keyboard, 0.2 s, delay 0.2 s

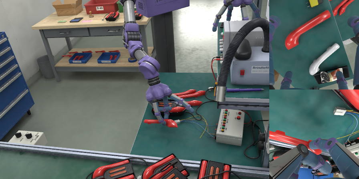R 45 838 1033, 20 89 -41, 87 -36 -34, 85, tips 0 35 125, -3 -1 171, 0 140 161, -39 0 184. L 446 503 1292, 0 100 0, -100 0 -6, 195, tips 0 110 179, 110 0 179, 0 -110 179, -110 0 179. Camera 926, -7 53 84, 99 13 0

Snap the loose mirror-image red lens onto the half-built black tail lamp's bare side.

R> d14 r1 w40
